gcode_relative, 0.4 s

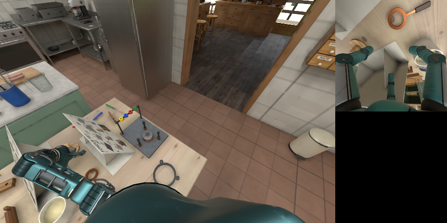R 511 344 982, 10 26 -96, -81 58 8, 93, tips 0 -55 152, 47 27 152, -47 27 152. Base. Head -26 49. Camera 100 -34 1643, 59 -29 -75, -43 -90 0

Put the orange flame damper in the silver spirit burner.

G91 G1 X-16.3 Y-19.3 Z-33.0 A-10.5 B3.3 C11.2 S93.1
